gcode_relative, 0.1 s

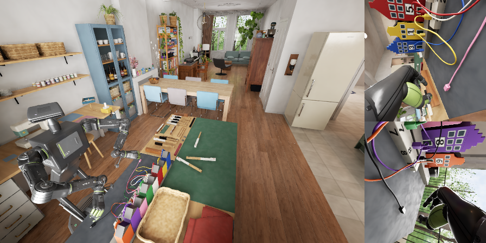R 481 -279 80, -27 -72 -64, 93 -37 2, 11, tips 15 28 124, 15 65 125, 6 44 74, -10 40 66, -22 39 60. L 456 285 82, -4 76 -65, -100 -6 -2, 11, tips 15 -28 124, 15 -66 125, 6 -43 74, -10 -40 66, -21 -39 60. Base. Camera 1191 -595 1077, -27 82 -51, 95 31 -2

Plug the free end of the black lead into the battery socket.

T1 G91 G1 X-0.2 Y-0.4 Z-7.1 A-0.4 B0.0 C-0.2 S11.4
T2 G91 G1 X-0.9 Y0.7 Z-7.7 A0.1 B0.5 C-0.2 S11.5
